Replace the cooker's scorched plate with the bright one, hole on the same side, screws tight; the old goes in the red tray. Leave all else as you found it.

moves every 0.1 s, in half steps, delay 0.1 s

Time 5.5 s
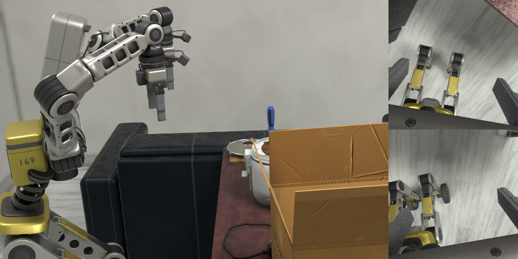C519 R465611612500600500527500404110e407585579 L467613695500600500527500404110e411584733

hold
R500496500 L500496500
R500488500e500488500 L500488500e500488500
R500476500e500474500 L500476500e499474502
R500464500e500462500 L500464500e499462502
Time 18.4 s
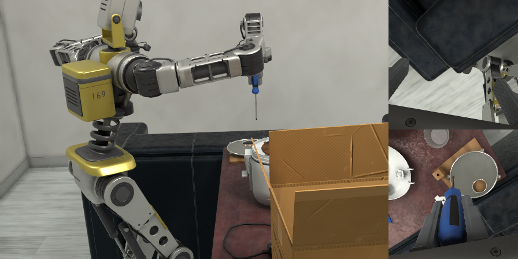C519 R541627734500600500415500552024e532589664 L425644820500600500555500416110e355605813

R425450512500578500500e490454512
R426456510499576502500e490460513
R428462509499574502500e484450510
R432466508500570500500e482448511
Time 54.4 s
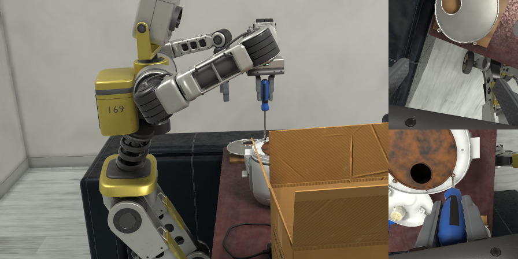C519 R544623668498600499400498505024e533567597 L516644755500600500507500400110e451605783

R499500502496612499500
R500500500496612499500
R500500500496614499500
R500500500496614499500e477466512
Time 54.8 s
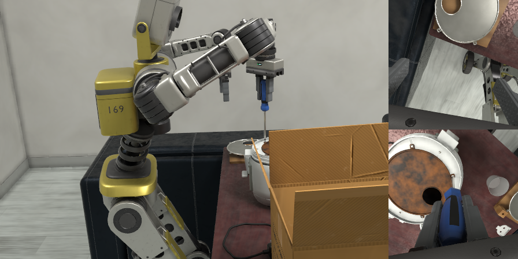C519 R544623669498600499437500578024e530561599 L516644755500600500507500400110e451605783

R499498502497614497500
R499498502497614497500
R500500500496612499500
R500500500498612499500
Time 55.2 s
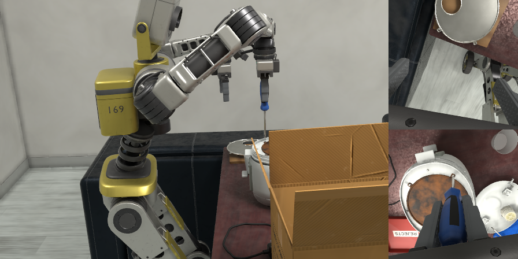C519 R544623669498600498517502598024e525554602 L516644755500600500507500400110e451605783

R499500502497612497500
R500500500497600497500
R500500500499582497500
R500502500500548500500
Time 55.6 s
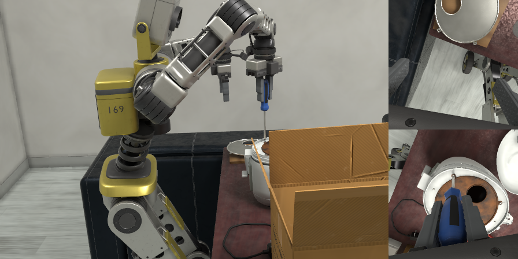C519 R544623669498600498587503550024e519547606 L516644755500600500507500400110e451605783

R500506500
R500508500500502500500
R500508500
hold
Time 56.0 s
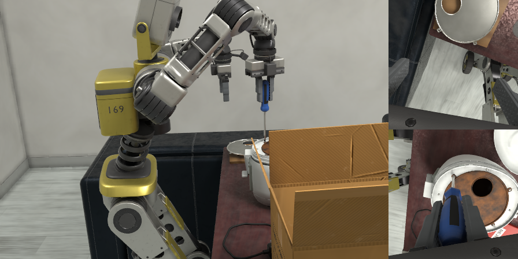C519 R544624669497600498593503537024e519547606 L516644755500600500507500400110e451605783

hold
R503502499
R503496499
R503498499
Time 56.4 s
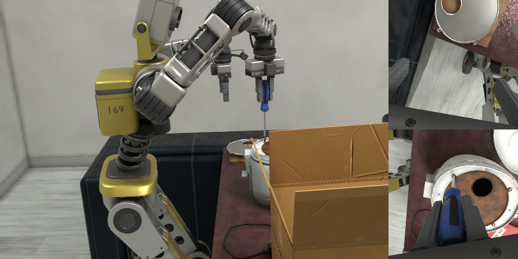C519 R544624669497600498593503536024e519547606 L516644755500600500507500400110e451605783

R500502500
R500508500
R500508500
R500510500
hold
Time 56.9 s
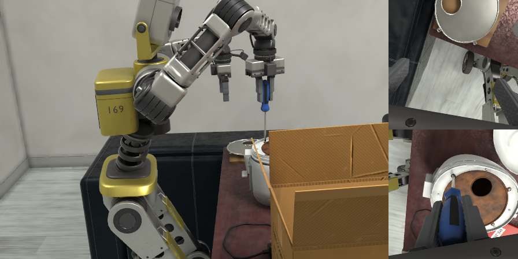C519 R544624669498600498593503537024e519547606 L516644755500600500507500400110e451605783

hold
R500510500500468500500
R499510497502442501500
R494510492506456495500
R489510488509480490500e490486472
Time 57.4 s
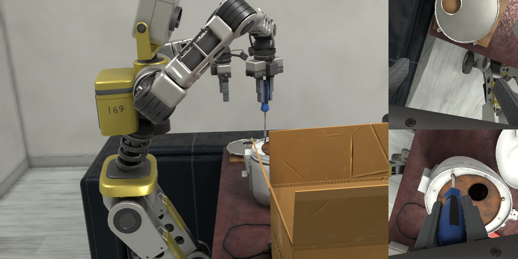C519 R544624668500600500580501560024e521548603 L516644755500600500507500400110e451605783

R490510491506486494500
R497510497501478498500
R505510506492456506500
R509510511489434509500
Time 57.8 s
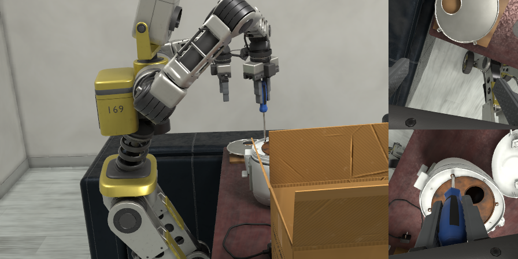C519 R543624667503600502572496570024e520547601 L516644755500600500507500400110e451605783

R506510508492412506500
R499510502497396501500
R497510497502390501500
R497510497500388500500
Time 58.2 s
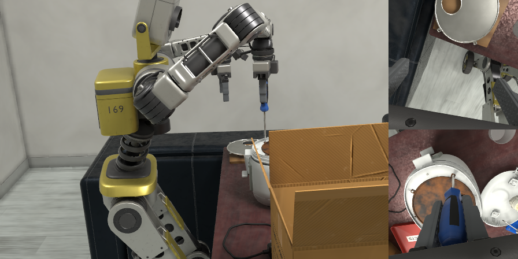C519 R543624669500600498514502599024e525553602 L515644755500600500507500400110e451605783

R497510497500388500500
R499510497497388501500e516526488
R499510497497388501500e516524490
R499510496498388499500e516528488
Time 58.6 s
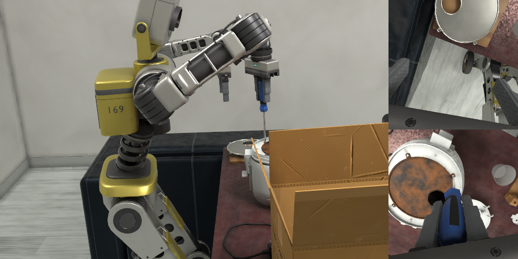C519 R543624669502600499438502578024e529558599 L515644755500600500507500400110e451605783

R499510496500388500500e517530484
R502510494500388500500e517530486
R501510496498388499500
R501510496498390499500
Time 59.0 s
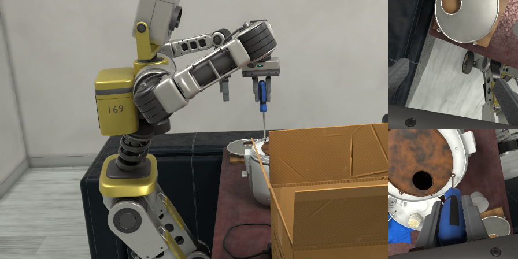C519 R542624668503600501400503509024e532563596 L516644755500600500507500400110e451605783

R503510497498390499500
R504510495500388500500
R504508495500388500500
R505508497498388499500e508524494
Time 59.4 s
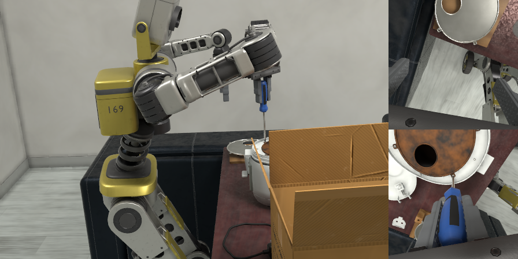C519 R543624667502600502425503434024e535570594 L515644755500600500507500400110e451605783

R504508499498388499500e507522498
R504508499499388497500e509524499
R504508499501388498500e508524500
R504508499500388500500
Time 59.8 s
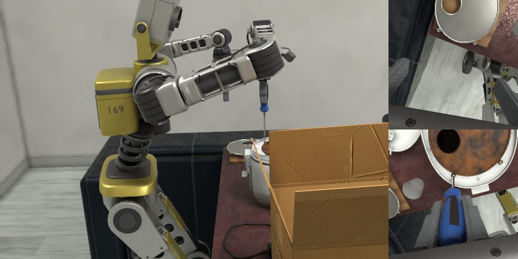C519 R543624667500600503496503400024e536574594 L516643755500600500507500400110e451605783

R506508502500388500500
R504508501501390498500
R503508503501402498500
R501508503500420500500
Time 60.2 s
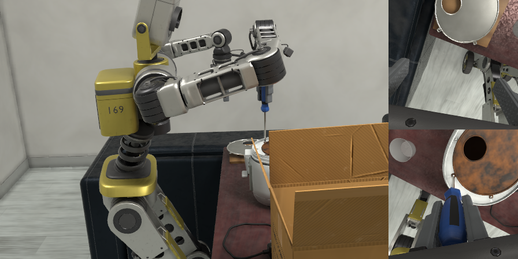C519 R544624667498600502568503427024e538579595 L516644755500600500507500400110e451605783

R501508503500452500500
hold
hold
hold
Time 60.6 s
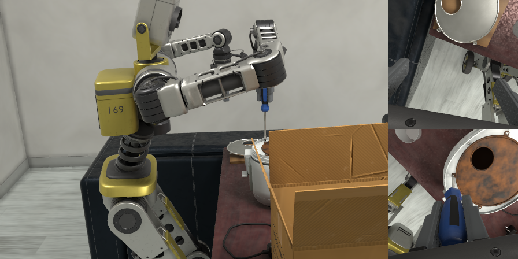C519 R544624667498600501586502449024e538581596 L516644755500600500507500400110e451605783

R500502500500510500500
R500496500500524500500
R500494500500550500500e497486497
R500496500499576502500
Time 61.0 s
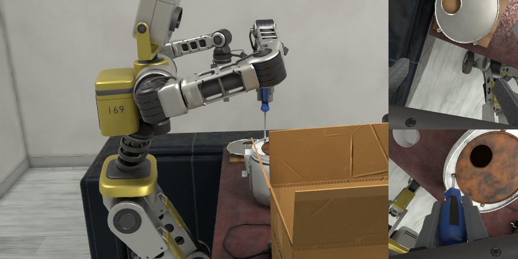C519 R544623668498600502574502433024e538579596 L516644755500600500507500400110e451605783

R500498500497596501500
R502500501497608501500e493476502
R502500501497612501500
R500500500497614501500
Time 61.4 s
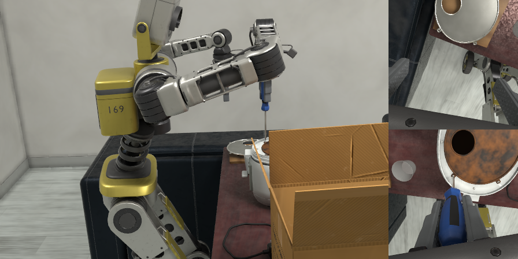C519 R544623668498600501517501401024e537576596 L516644755500600500507500400110e451605783

R500500500497614501500
R500498500497612501500
R500500500497612501500e489472503
R499500502497614501500
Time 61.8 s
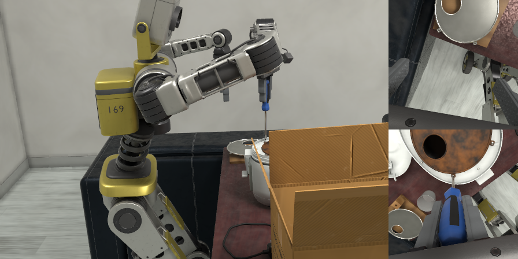C519 R544623668498600501430499429024e535570596 L516644755500600500507500400110e451605783

R499500502496614501500
R499500502496614501500
R500500500496614499500
R500498500496614499500e486470506
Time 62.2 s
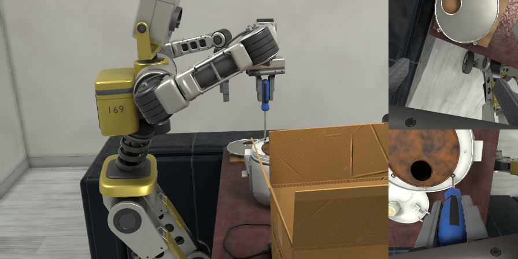C519 R544623668497600500400497495024e533566597 L516644755500600500507500400110e451605783

R500498500496612499500
R501500503496612499500
R499500502496614499500
R499500502496614499500e477466512
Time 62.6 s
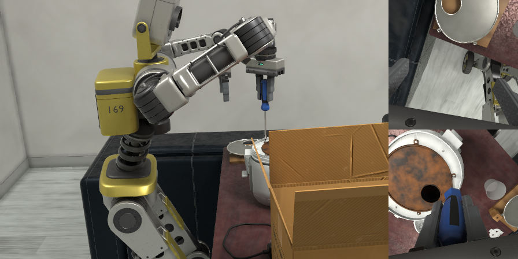C519 R544623668497600499430499571024e530560599 L516644755500600500507500400110e451605783

R500500500497614497500
R500500500497614497500
R499500502496612499500
R499498502496612499500
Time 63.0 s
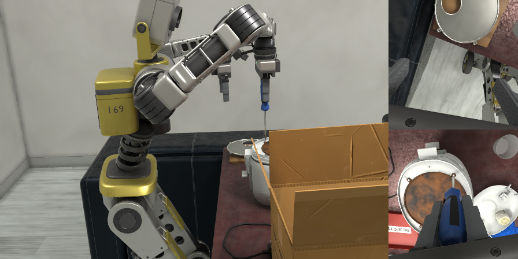C519 R544623668497600498517502598024e524552602 L516644755500600500507500400110e451605783

R499498502497614497500
R500500500497612497500e469468520
R500502500499598497500
R500502500499582497500
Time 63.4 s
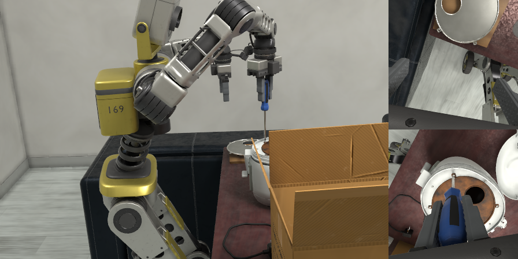C519 R544623669498600498583503556024e518546606 L516644755500600500507500400110e451605783

R500502500498548499500
R501504498500516500500
R500506500500502500500
R500508500
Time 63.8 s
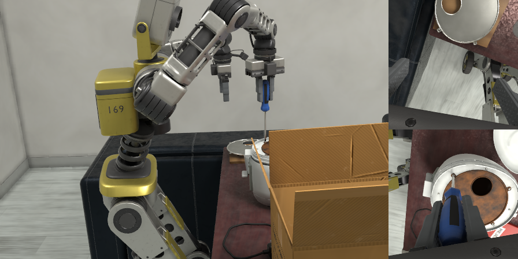C519 R544624668498600498593503537024e517545608 L516644755500600500507500400110e451605783

hold
hold
R500510500500488500500
R501510498502480501500
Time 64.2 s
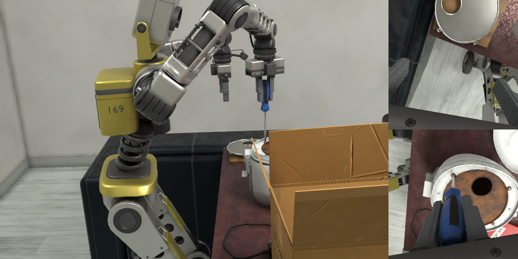C519 R544624669498600498592503539024e517545608 L516644755500600500507500400110e451605783

R494510494506484495500
R488510490509488490500
R490510491507468492500
R497510497501440498500
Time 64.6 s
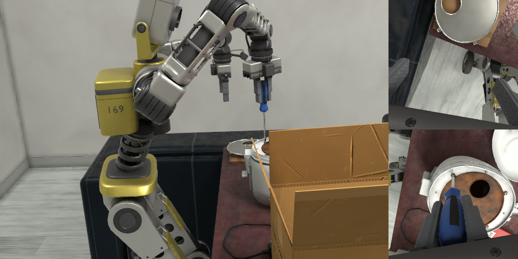C519 R542624667503600502587497548024e516544604 L515644755500600500507500400110e451605783

R506510506494426505500
R509510511489422509500
R506510508492410506500
R499510502497396501500
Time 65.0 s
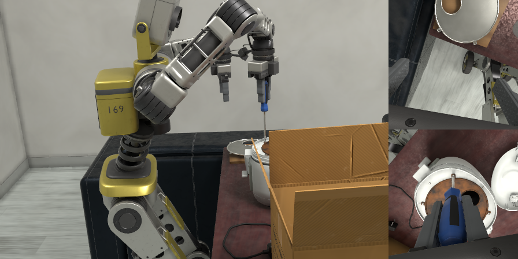C519 R544624669499600498551502586024e521548604 L516644755500600500507500400110e451605783

R497510497502388501500
R497508497500388500500e520526483
R497508497500388500500e519524487
R497508497500388500500e519526487
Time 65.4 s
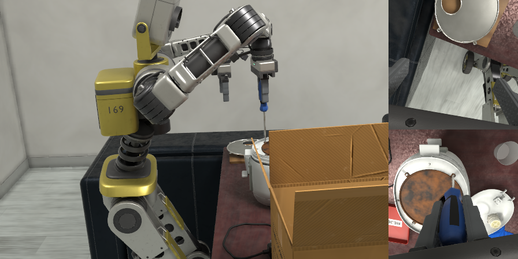C519 R543624669501600498474502597024e526554601 L516644755500600500507500400110e451605783

R499508497499388502500
R499508496497386501500
R499508496498386499500
R499508496498388499500
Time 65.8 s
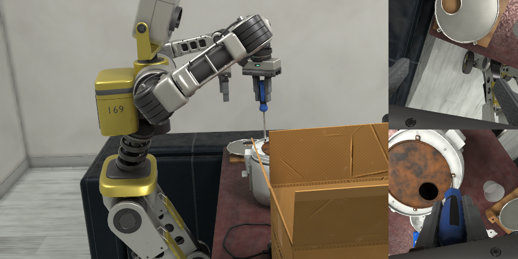C519 R543624668503600500412503547024e529559598 L516644755500600500507500400110e451605783

R502508494498388499500e516528488
R502508494497388501500e514526488
R502508494498388499500e514528490
R504508495498388499500e513530492
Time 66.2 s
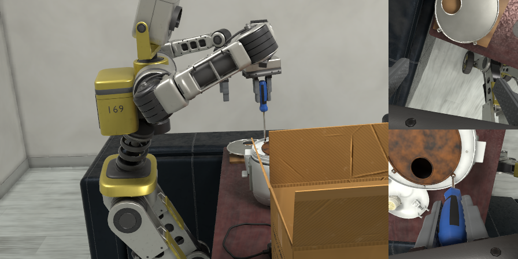C519 R542624668503600502405503469024e532565595 L516644755500600500507500400110e451605783

R504508495498388499500e513530493
R505508497498388499500e512530495
R505508497498388499500e511528497
R505508497498388499500e510526501
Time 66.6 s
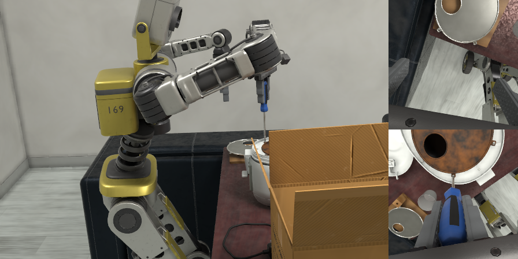C519 R543624667501600503466503406024e535572594 L516644755500600500507500400110e451605783

R504508499498388499500
R504508499499388497500
R504508499499388497500
R504508499500390500500
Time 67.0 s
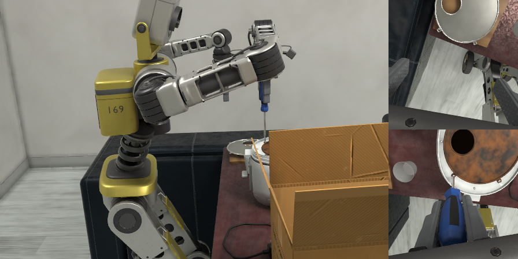C519 R544624667499600503544503410024e537577594 L515644755500600500507500400110e451605783

R504508501498402499500
R502508501498420499500
R502508501500450500500
R503508499500480500500e500500500
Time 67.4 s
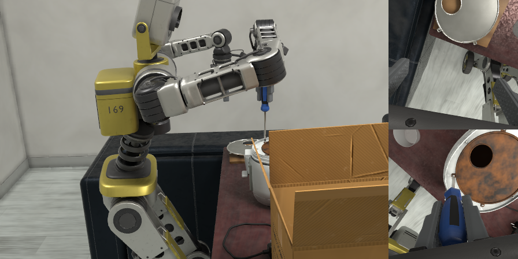C519 R544624667498600502584503445024e538579595 L516644755500600500507500400110e451605783

hold
hold
R500502500498508499500
R500496500498524499500
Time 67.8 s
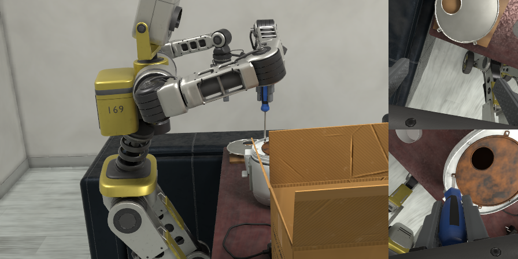C519 R544624667498600502585503448024e538579595 L516644755500600500507500400110e451605783

R501494498498550499500
R500496500500576500500
R500498500499596502500
R500500500497608503500
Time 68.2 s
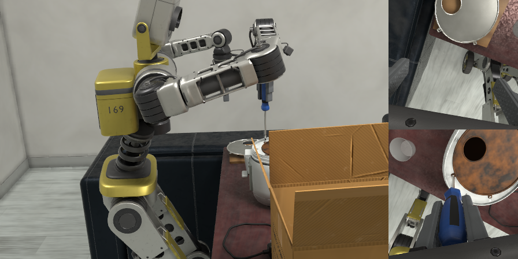C519 R544623667498600502555502416024e537577595 L516644755500600500507500400110e451605783

R502500501497614501500e491474501
R501500503497614501500
R500498500497612501500
R500500500497612501500
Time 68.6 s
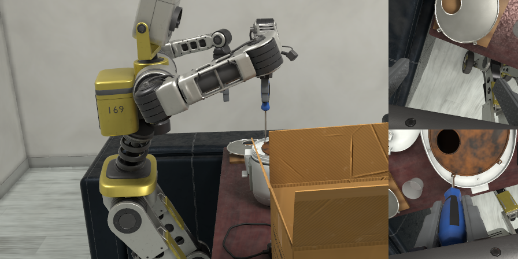C519 R544623668498600501475501403024e536573596 L516644755500600500507500400110e451605783

R500500500496614501500e488472505
R499500502496614501500
R499498502498614499500
R499500502498614499500
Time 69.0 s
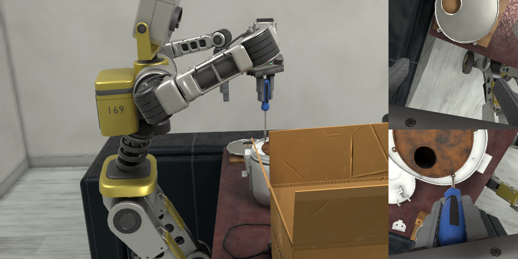C519 R544623668498600500411498455024e534567596 L516644755500600500507500400110e451605783

R500500500496614501500
R499500502496612501500e484468512
R501498503496612499500
R500498500496614499500
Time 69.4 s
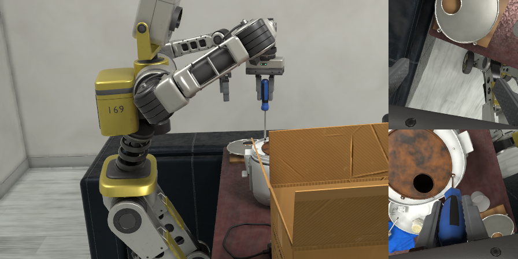C519 R544623668498600499407498536024e531562598 L516644755500600500507500400110e451605783

R500500500496614499500
R499500502496612499500
R499500502496612499500e476466516
R499500502497614497500
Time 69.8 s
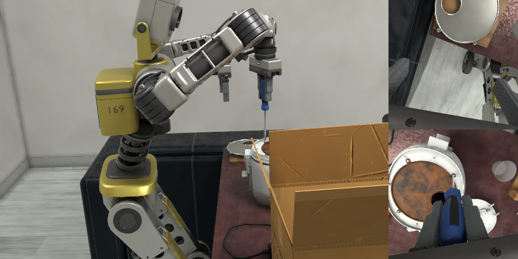C519 R544623668497600498475501597024e526554601 L516644755500600500507500400110e451605783

R500500500497614497500
R500500500496614499500
R500500500496614499500
R499500502497610497500
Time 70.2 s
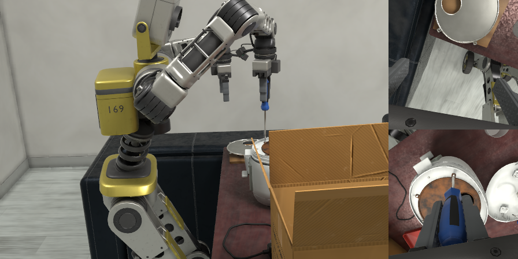C519 R544623668497600498557503582024e520547605 L516644755500600500507500400110e451605783

R499500502499598497500e468474523
R500500500499582497500
R501502498498548499500
R500504500500516500500
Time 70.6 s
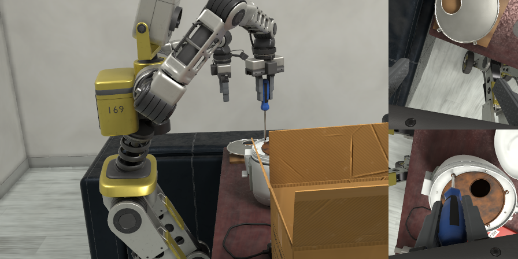C519 R544623669498600498592503539024e515544609 L516644755500600500507500400110e451605783

R502508501
R500508500500500500500
R500508500
hold
hold
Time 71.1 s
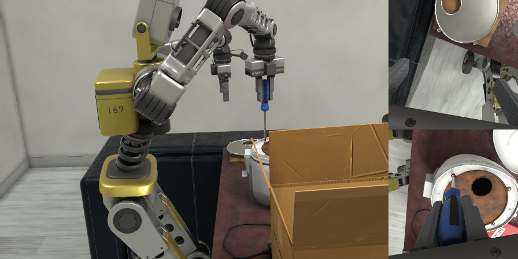C519 R544624669498600498593503536024e515543609 L516644755500600500507500400110e451605783

R501508498500462500500
R501508498502432501500
R496508492506448495500
R489508488509478490500
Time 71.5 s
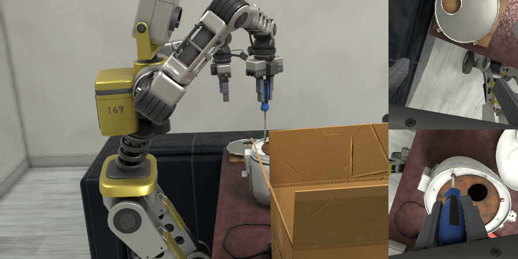C519 R544624668499600500578501563024e517545606 L516644755500600500507500400110e451605783

R490508491507490492500
R496508499501486498500
R505508506492462506500
R509508511489434509500
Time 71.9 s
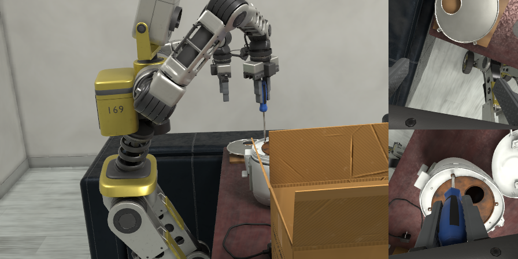C519 R543624667502600502571497570024e516543603 L516644755500600500507500400110e451605783

R506508508492412506500
R499508502499396502500
R496508499502390501500
R496508499502390501500
